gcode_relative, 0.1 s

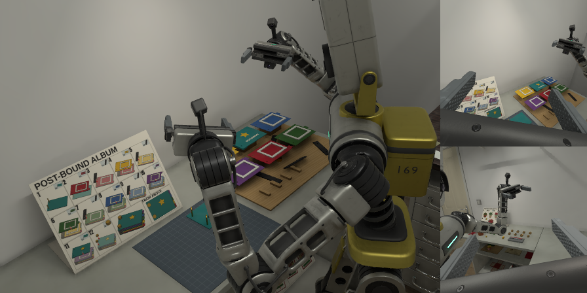R 302 -209 515, 14 99 5, 98 -14 15, 110. L 393 205 537, 38 -92 -9, -91 -35 -21, 110. Base. Camera 134 1005 973, 22 -83 -51, -97 -21 -8

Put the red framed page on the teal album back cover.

T1 G91 G1 X13.0 Y5.7 Z-0.9 A1.8 B3.8 C-0.5 S110.0
